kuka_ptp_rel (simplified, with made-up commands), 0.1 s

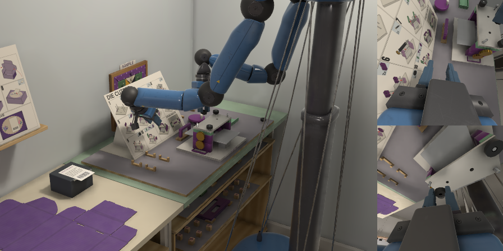R joints -32 7 102 18 -110 65, 375 43 195, -17 24 -96, -47 -87 -13, 25. L joints 18 19 71 43 -103 -105, 521 207 165, -1 -70 -71, -100 3 -1, 34. Torso joints 831. Base. Camera -625 1845 1001, 47 -79 -39, -86 -52 1

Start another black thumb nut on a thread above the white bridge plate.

R: PTP_REL {A1 -0.42, A2 1.92, A3 -3.78, A4 1.60, A5 0.53, A6 5.37}
R: GRIP(0.0)
L: PTP_REL {A1 0.06, A2 -0.50, A3 0.87, A4 0.13, A5 0.12, A6 0.41}
